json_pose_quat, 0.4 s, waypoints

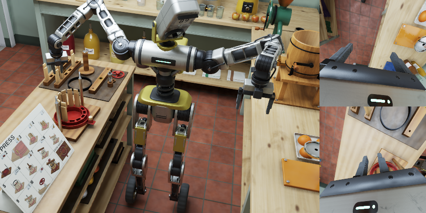R 29 -602 227, -18 -14 -97, -56 83 -1, 28. L 366 424 427, 0 0 -100, 0 100 0, 110. Base. Camera 1578 244 1273, -79 -13 -60, -20 98 5
{"right": {"position": [0.029, -0.602, 0.227], "rotation": [0.107, 0.291, -0.950, 0.039], "gripper": 0.028}, "left": {"position": [0.366, 0.424, 0.427], "rotation": [0.000, 0.000, -1.000, 0.000], "gripper": 0.110}, "base": [0.000, 0.000, 0.000]}

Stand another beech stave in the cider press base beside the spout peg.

{"right": {"position": [-0.074, -0.665, 0.208], "rotation": [0.043, 0.086, -0.995, 0.007]}}
